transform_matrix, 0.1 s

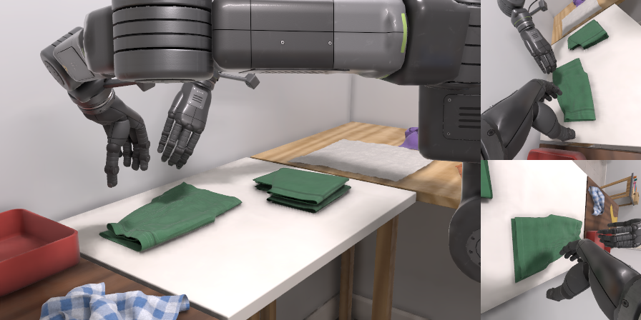R 595 2 116, 55 -4 -83, -48 80 -36, 80, tips 15 -1 124, 21 94 125, 4 94 125, -13 95 122, -27 93 108. L 529 233 138, 1 1 -100, -23 97 0, 80, tips 15 1 125, 21 -94 126, 4 -94 126, -12 -95 122, -28 -95 107. Base. Camera -96 897 408, 50 -82 -27, -86 -52 -1
right matrix: -0.681 -0.481 0.552 0.595 -0.597 0.801 -0.039 0.002 -0.424 -0.356 -0.833 0.116; gripper: 0.080; thumb: 0.015 -0.001 0.124; index: 0.021 0.094 0.125; middle: 0.004 0.094 0.125; ring: -0.013 0.095 0.122; little: -0.027 0.093 0.108
left matrix: -0.974 -0.226 0.010 0.529 -0.226 0.974 0.005 0.233 -0.010 0.003 -1.000 0.138; gripper: 0.080; thumb: 0.015 0.001 0.125; index: 0.021 -0.094 0.126; middle: 0.004 -0.094 0.126; ring: -0.012 -0.095 0.122; little: -0.028 -0.095 0.107
base: 0.000 0.000 0.000

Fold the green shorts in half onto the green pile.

right matrix: -0.860 -0.323 0.395 0.586 -0.382 0.921 -0.077 0.009 -0.339 -0.217 -0.916 0.112; ring: -0.012 0.095 0.122; little: -0.027 0.096 0.107
left matrix: -0.974 -0.226 0.010 0.529 -0.226 0.974 0.005 0.233 -0.011 0.003 -1.000 0.138; index: 0.021 -0.094 0.125; little: -0.028 -0.095 0.108
